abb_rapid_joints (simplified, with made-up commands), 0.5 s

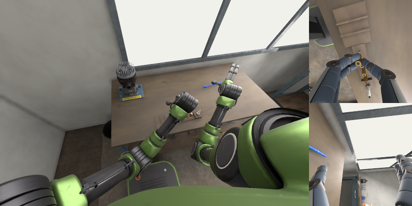R joints 40 10 121 0 -80 0, 547 -614 215, 77 -64 0, 0 0 100, 126, tips 0 -87 139, 12 86 140, -12 85 140. L joints -59 28 98 -25 -93 -148, 411 -238 92, 0 0 -100, 95 -32 0, 2, tips 0 9 145, 12 -9 147, -12 -11 146. Torso joints 515. Base. Camera 103 -18 709, 56 -12 -82, -22 -98 0
T_ROB_R: MoveAbsJ [40.3,9.6,121.0,0.3,-80.4,-0.3], v10, fine, tool0;
T_ROB_R: g_MoveTo 126.1;
T_ROB_R: Set_thumb [0.0,-86.9,138.9];
T_ROB_R: Set_index [11.5,85.6,139.6];
T_ROB_R: Set_middle [-11.5,85.4,139.9];
T_ROB_L: MoveAbsJ [-58.9,28.0,98.5,-24.9,-93.3,-148.4], v10, fine, tool0;
T_ROB_L: g_MoveTo 1.8;
T_ROB_L: Set_thumb [0.0,8.8,145.1];
T_ROB_L: Set_index [11.5,-9.1,146.6];
T_ROB_L: Set_middle [-11.5,-11.0,146.5];
Set_torso [514.6];
Set_base [0.0,0.0,0.0];

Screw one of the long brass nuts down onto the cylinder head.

T_ROB_R: g_MoveTo 125.6;
T_ROB_R: Set_thumb [0.0,-86.8,139.0];
T_ROB_R: Set_index [11.5,86.6,138.8];
T_ROB_R: Set_middle [-11.5,85.5,139.3];
T_ROB_L: MoveAbsJ [-59.0,29.8,99.6,-25.0,-96.1,-149.7], v50, fine, tool0;
T_ROB_L: g_MoveTo 0.0;
T_ROB_L: Set_thumb [0.0,3.6,143.2];
T_ROB_L: Set_index [11.5,-4.3,144.7];
T_ROB_L: Set_middle [-11.5,-5.9,144.7];
Set_base [0.0,0.1,0.0];
